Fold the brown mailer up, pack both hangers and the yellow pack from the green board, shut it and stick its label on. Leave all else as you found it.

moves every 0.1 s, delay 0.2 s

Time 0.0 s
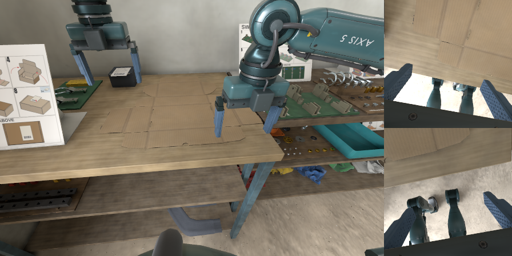C540 R531565323500600500599500513110e602522302 L451545350500600501599499513110e414503286

hold
R500498500 L500498500
R500494500e500494500 L500494500e500494500
R500488500e500487500 L500488500e500487500
R500482500e500481500 L500482500e500481500
R500477500e500479500 L500477500e500479500
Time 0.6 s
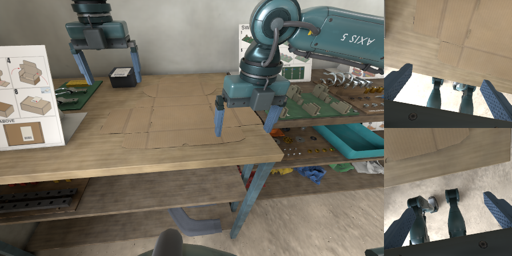C540 R531564323500600500599500512110e602523302 L451545350500600501599499513110e414504286

R500472500e499476500 L500472500e502477500
R500475500e499478500 L500475500e501478500
R500479500e500479500 L500478500e500478500
R500480500e500479500 L500480500e499479500
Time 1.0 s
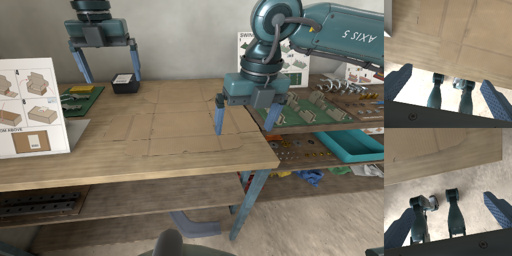C540 R531563323500600500599500513110e602522302 L451543350500600501599500513110e414504286

R500479500e500478500 L500479500e500479500
R500479500e500479500 L500479500e500479500
R500479500e500479500 L500479500e500478500
R500479500e500479500 L500479500e500478500
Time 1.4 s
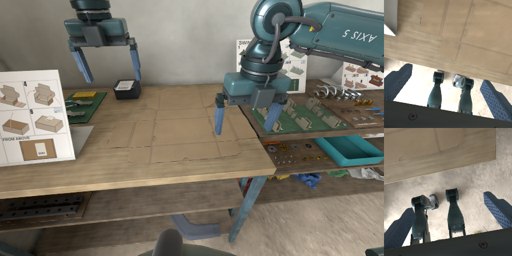C540 R531563323500600500599500513110e602522302 L451543350500600501599499513110e414504286

R500479500e500479500 L500479500e500479500
R500480500e500480500 L500480500e500480500
R500480500e500480500 L500480500e500480500
R500480500e500479500 L500480500e500480500
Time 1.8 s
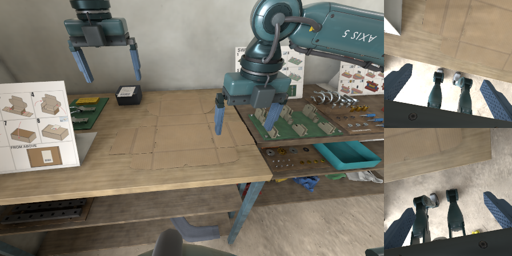C540 R531563323500600500599500513110e602522302 L451543350500600501599499513110e414504286

R500481500e500480500 L500481500e500480500
R500481500e500480500 L500481500e500480500
R500484500e501482500 L500484500e499481500
R500488500e501485500 L500488500e498484500
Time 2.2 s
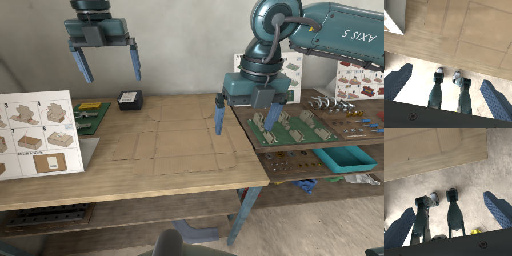C540 R531563324500600500599500513110e602521302 L451544350500600501599499513110e414503286

hold
hold
hold
hold
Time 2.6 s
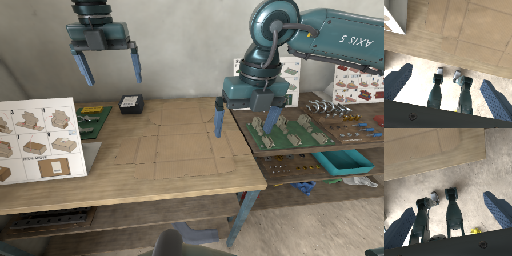C540 R531565323500600500599500513110e602522302 L451545350500600501599499513110e414503286

hold
hold
B507497503
B520491509
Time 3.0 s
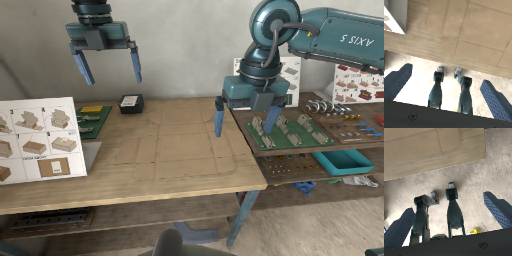C540 R531565323500600500599500513110e602522302 L451545350500600501599499513110e414503286

B535485516
B546480520
B551478523
B551478523
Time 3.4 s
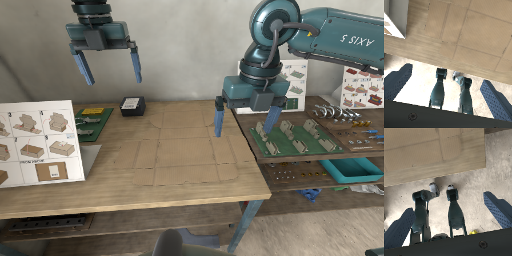C540 R531565324500600500599500513110e602522299 L451545350500600501599499513110e413503285

B545481520
B534486515
B519492509
hold
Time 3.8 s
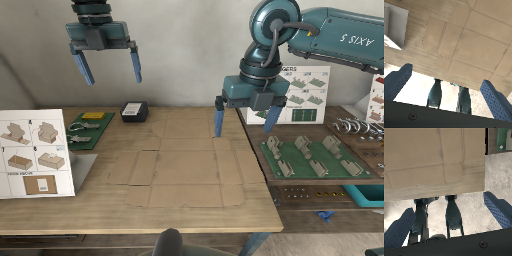C540 R531565323500600500599500513110e602522299 L451545350500600500599500513110e413503284

hold
hold
hold
hold
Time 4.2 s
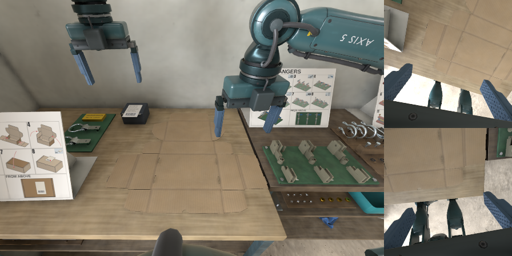C540 R531565324500600500599500513110e602522302 L451545350500600501599499513110e414503287

hold
hold
hold
R498501499499501501500
R494503497497504503500
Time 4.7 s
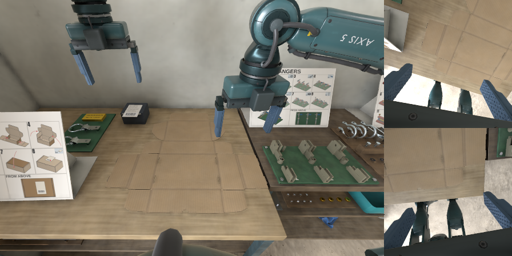C540 R531565324500600500599500513110e602522302 L451545350500600501599499513110e414503286

R489504495495507505500
R484505492492509508500e499502501
R480505490490512510500e500503501
R476505489487516511500e500504502
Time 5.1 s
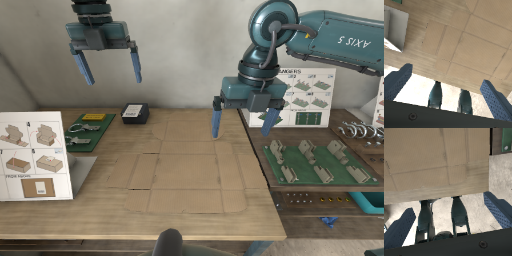C540 R529566322496600496600504507110e602523302 L451545350500600501599499513110e414503286

R472504488484520513500e499505502
R467502487480524514500e499506502
R464498488477527514500e499508503
R461494491473531514500e498509504
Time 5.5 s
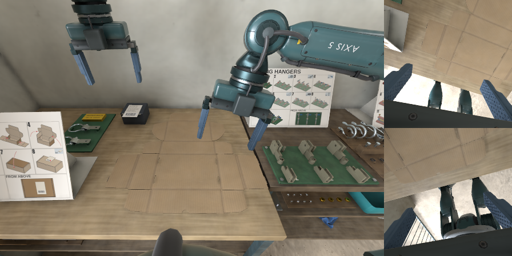C540 R519568318477596481596519482110e602524303 L451545350500600501599499513110e414503286

R460490496468534513500e500510503
R459486503464537513500e499510503
R460484512460540511500e499511503
R461482522454543510500e500513503
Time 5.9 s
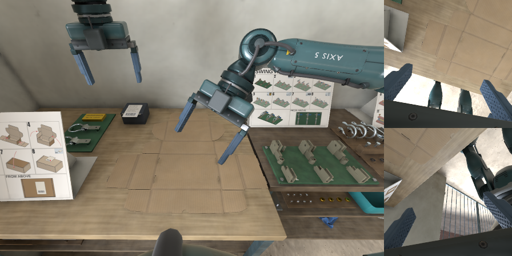C540 R502566314447577464573520434110e601528305 L451545350500600501599499513110e414503286

R466484534450544510500e499512503
R472488546447545509500
R480494557444545509500
R488502567442546510500
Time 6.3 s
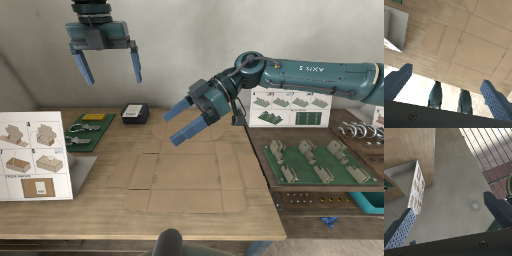C540 R486559323415542468521471407110e600532306 L451545350500600501599499513110e414503286

R497510574443546511500
R506516575447544511500
R513521573451544511500
R518526567456543510500
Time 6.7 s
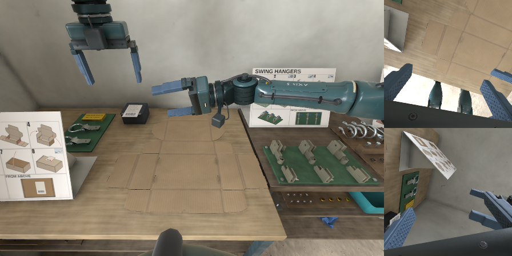C540 R480559349402518507481410460110e599539308 L451545350500600501599500513110e414503286

R523533559460541509500e490506506
R529539549462540507500e490508506 Le500498500
R533545538462540505500e490508506
R538548528463540505500e490506506
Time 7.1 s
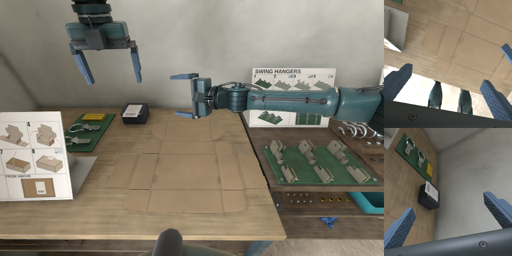C540 R487571378418524553495406534110e595541310 L451545350500600501599499513110e414503286

R541547519465539504500e492505504
R545543513466539504500
R546538506467539505500
R546532500469539505500
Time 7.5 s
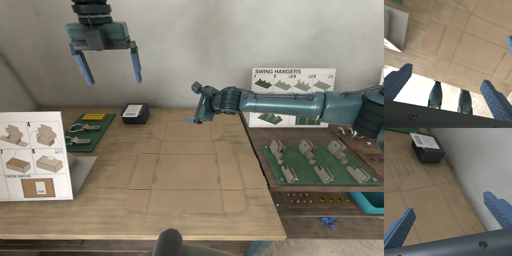C540 R503590391453554570534438570110e591544312 L451545350500600501599499513110e414503286

R543526493470538505500
R537520487472535505500
R532516483474532504500
R525511480476527503500
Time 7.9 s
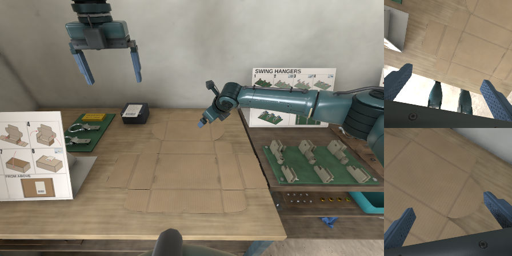C540 R520603392482579559572470562110e588545313 L451545350500600501599499513110e414503286

R519508478477524503500
R514505479480521503500
R510503480483518503500
R506500483486514502500
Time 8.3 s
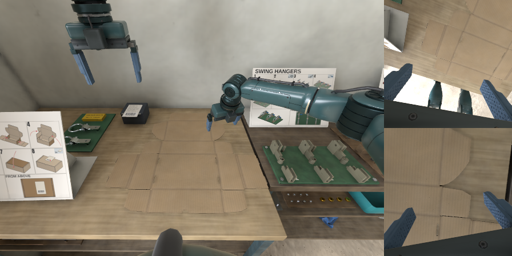C540 R534609382497596526596495526110e587546314 L451545350500600501599499513110e414503286

R504499486488510501500
R503499489491507501500
R502500493494505501500
hold
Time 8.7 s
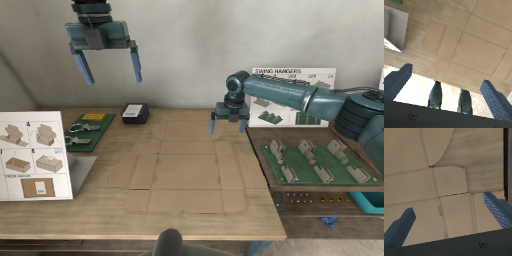C540 R537610375498600505600502505110e586547314 L451545350500600501599499513110e414503286

hold
R500500500
hold
hold
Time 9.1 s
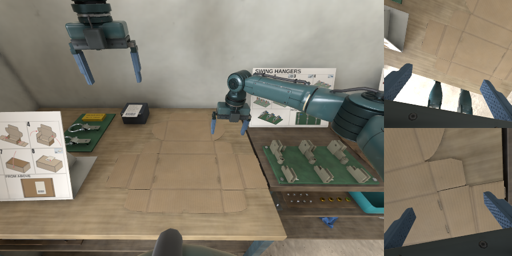C540 R537610373497600500600503500110e586547314 L451545350500600501599499513110e414503286

L506511494500508500500
L512523488500516500500
L514528485500519500500
L513526486500519500500
L513526486500519500500
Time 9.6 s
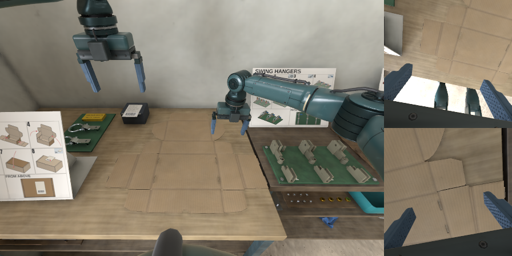C540 R538610373497600500600503500110e586547314 L454551347500600501600500498110e412504286

L513525487500519500500
L513525487500519500500e496506502
L513524487500519500500
L512524487501519500500
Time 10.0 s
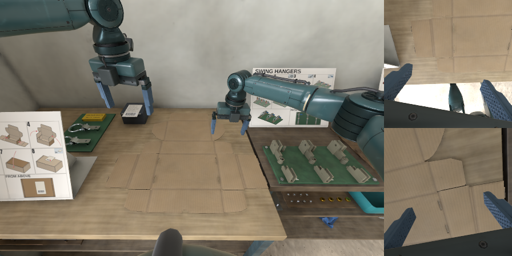C540 R538610373497600500600503500110e586547314 L460562342500600501595500470110e408509287

L512524487500519500500
L512523488500518500500
L513524487500519500500
L512523487500519500500e502507504
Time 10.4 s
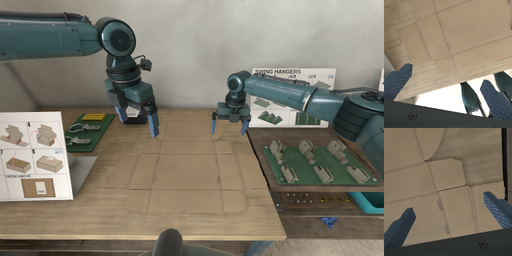C540 R538610373497600500600503500110e586548314 L464572337500600502585501447110e407512288

L512523488500519500500
L512524488500519501500
L512524487500519500500
L513524487500519500500
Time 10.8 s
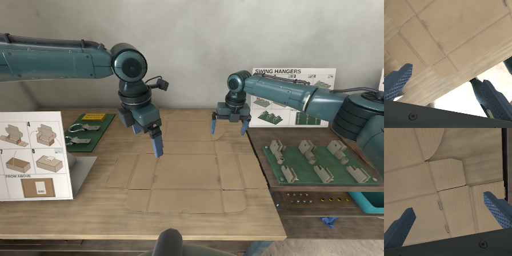C540 R537610373497600500600503500110e586547314 L470583331500600502564501423110e408516290

L512524487501518500500
L513524487501518500500
L513525486500519500500e508509507
L514526486500519500500
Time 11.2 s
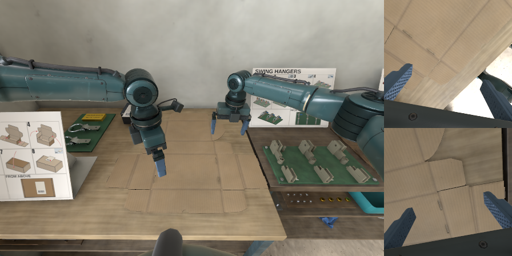C540 R537610373497600500600503500110e586547314 L476593325500600503541503409110e409521293

L513526487500519500500
L514527486500519501500
L513525487500517500500
L509516491500511500500
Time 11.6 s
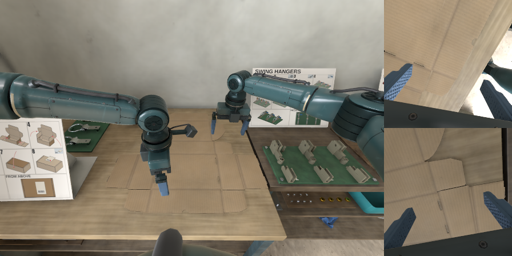C540 R538610373497600500600503500110e586547314 L481604320500600503513503401110e413526296

hold
hold
L499500500500500500500
R500503500 L499502500
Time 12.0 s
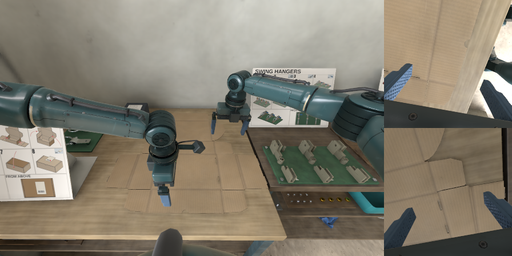C540 R538610373497600500600503500110e586547314 L485610317500600503500503400110e416530299

R500516501 L500516501
R500531502 L500532502e507515505
R500540502 L500540503
R500540502 L499540504
R499539502 L499539503
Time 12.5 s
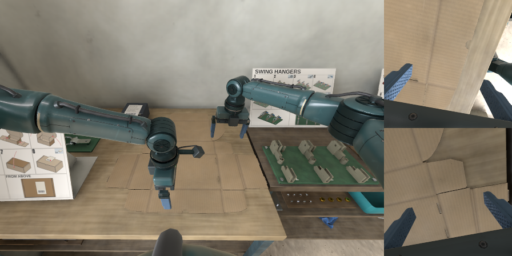C540 R538616373497600500600503500110e585551314 L484617317500600503500503400110e417533300

R499538502 L500538502
R500531502 L500532502
R500523501 L500525501e504514501
R499512500 L500515500e504506501
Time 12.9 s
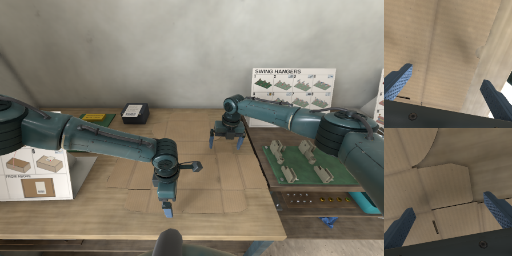C540 R537633374497600500600503500110e581559314 L484634318500600503500503400110e420543301

R499509500
hold
hold
R500499500 L500505499
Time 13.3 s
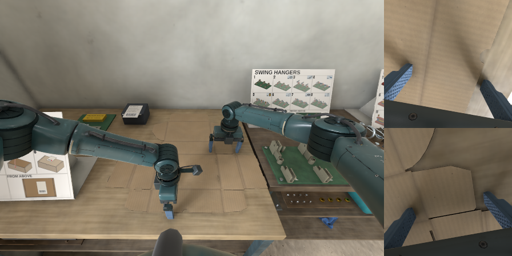C539 R538638375499600501600501500110e578562315 L484637320500600503500503400110e422545303

R501491500e507490501 L500497499
R506490501e509492499 L505493499
R511495500e509497498 L510493499
R509509499 L508503499
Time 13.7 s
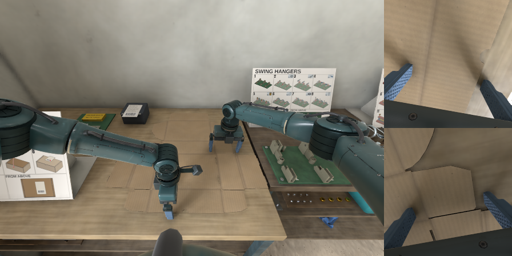C540 R538637374498600500600502500110e580560314 L484636318500600503500503400110e421544301

R504516501 L503514500
R499512500 L500512501
hold
R499509500
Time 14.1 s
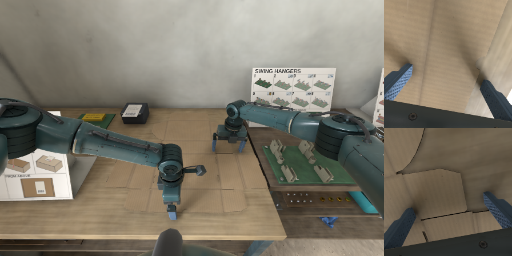C540 R541637375498600500600502500110e581561314 L487636319500600503500503400110e423545302

hold
hold
R499506500500500497500 L500506500496500500500
R498504500500500493500 L499503500492500500500
R492504496499500494500 L493503496492500500500
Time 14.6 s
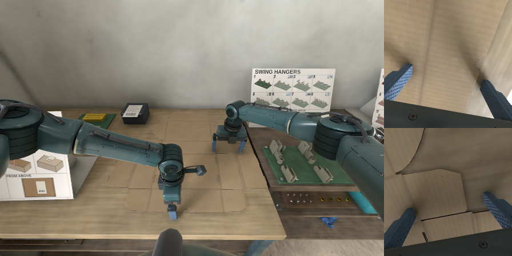C539 R541638375499600501600501500110e581561315 L487637319500600503500503400110e424546303

R486506492 L486505493
R482507489 L481506490
R481506488 L480506488e485498495
R481506488 L480506487e486498495
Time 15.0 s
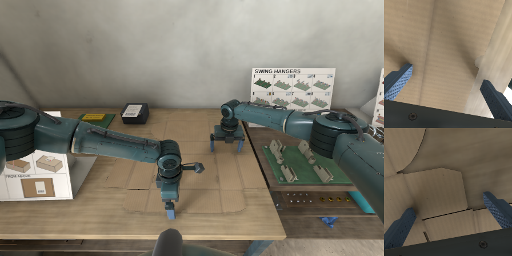C540 R538637374504600501600496500109e578560315 L485636318500600497500497400110e421546302

R483506489 L482506488e486498495
R489506492 L487505491
R496507496499499499500 L493506495497499501500
R502509500499499502500 L500508498501499500500
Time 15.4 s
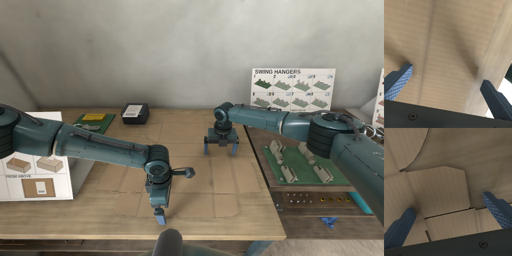C540 R532637370504600501600496499110e577560316 L478636314501600498499498400110e415544300

R505511502500499506500 L503511500505499500500
R505510502500500504500 L503510500503499500500
hold
L502509500
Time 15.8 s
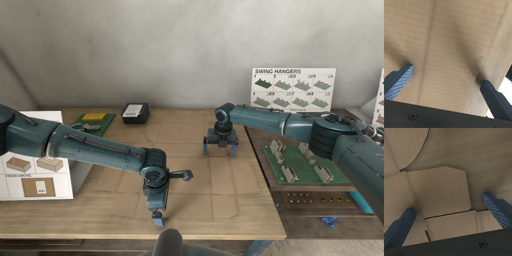C540 R531637370499600500600501500110e580561315 L477636314500600502500502400110e415543300

hold
L502508500
R505506501499500497500 L501506501496500500500
R506504501499501493500 L501503502492501500500
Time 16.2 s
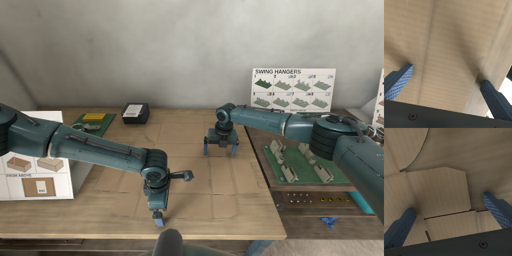C539 R531637370498600501600502500109e579561315 L478636314500600503500503400110e415543300

R509504501500501494500 L505503502493501500500
R513505501e503497500 L510505501
R516506501e506497499 L513506500
R515506500 L512506499
